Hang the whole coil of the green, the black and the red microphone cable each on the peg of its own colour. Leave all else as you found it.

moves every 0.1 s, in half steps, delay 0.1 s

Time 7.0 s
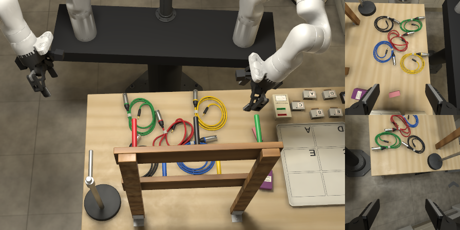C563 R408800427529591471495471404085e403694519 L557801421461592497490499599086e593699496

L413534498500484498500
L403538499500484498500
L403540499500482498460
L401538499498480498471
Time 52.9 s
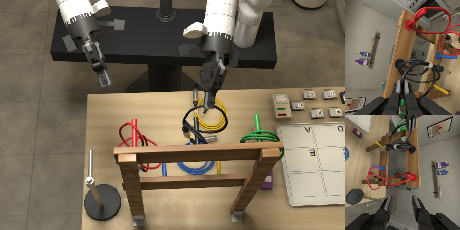C563 R464722386540547421503413450040e414693525 L525723373489542410474586543005e565694517

L497492490
L496484478500500502500
L499488466
R500500500 L504500459
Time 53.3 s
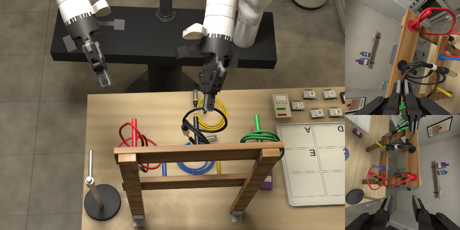C563 R464722386540547421503413450040e414693525 L524721370489542410473586543005e563695515

L504506457
L505508461
L506516475
L505522490498500500527
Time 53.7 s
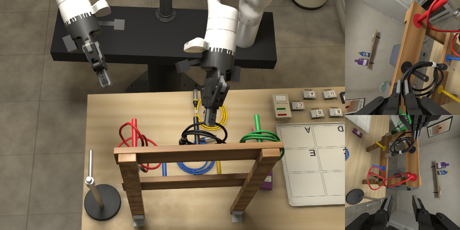C563 R464722386540547421503413450040e414693525 L525723361489542410473586543005e559696508

L502518498
L500510500500502500500
L500510500
L500512500
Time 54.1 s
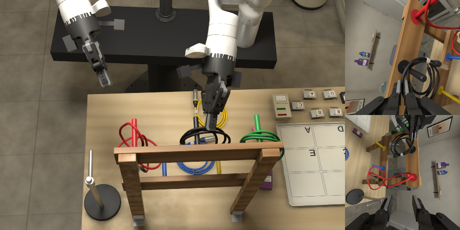C563 R464722386540547421503413450040e414693525 L526726360488541410474586543011e559697507

L498514500
L500514500
L498510500
hold
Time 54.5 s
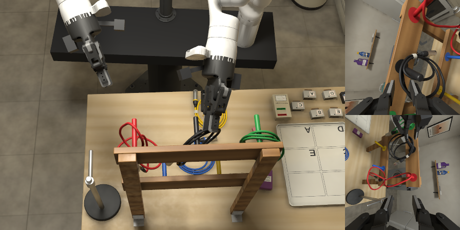C563 R464722386540547421503413450040e414693525 L525728360488541410474586543032e559697507

hold
hold
hold
hold
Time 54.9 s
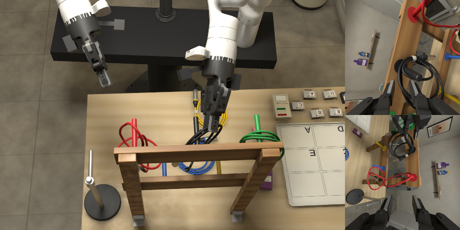C563 R464722386540547421503413450040e414693525 L526728360488541410474586543032e559697507

hold
hold
hold
hold
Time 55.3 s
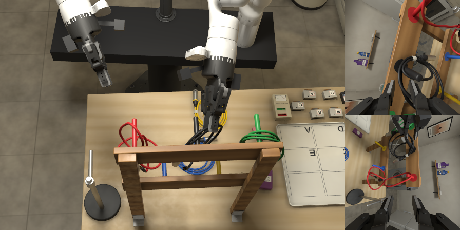C563 R464722386540547421503413450040e414693525 L526728360488541410474586543032e559697507

hold
hold
hold
R502520502504500502488 L502494518
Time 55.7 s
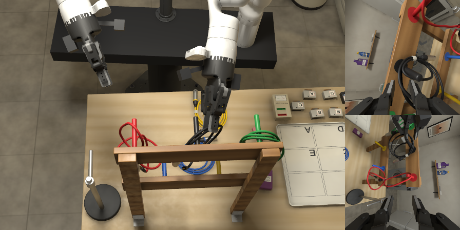C563 R464722386540547421503413450040e414693525 L526728360488541410474586543032e559697507

R506544503507498505500 L505484538
R510568505511496509500 L508474549
R511580507513498511500 L515478553500504500500
R513578507513498509500 L517484555500512500500
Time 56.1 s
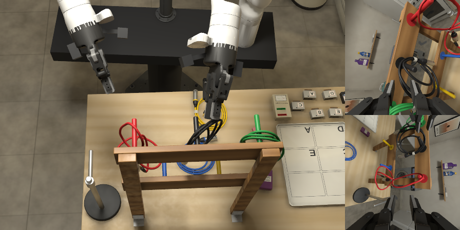C563 R465735387538555425509418444028e415693522 L527724370487541410474586543032e566694516

R513568507511496509500 L523484558500516500500
R506558503509498509500 L527488554500516498500
R506550501509498505500 L523492538502516498500
R506536497506498503500 L522498520502514500500
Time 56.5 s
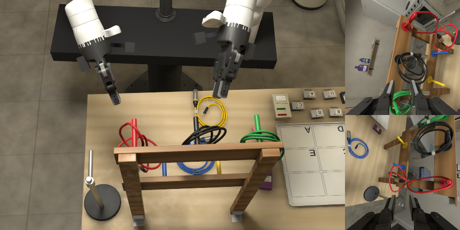C563 R467748388536562430515422439028e416693519 L532722381478541412480587545032e576693524

R502528496504498504500 L521498514502512500500
R506530495504498504500 L521496512500510500500
R503530494504500504500 L519498512500512500500
R506530495504500504500 L521498512500512500500
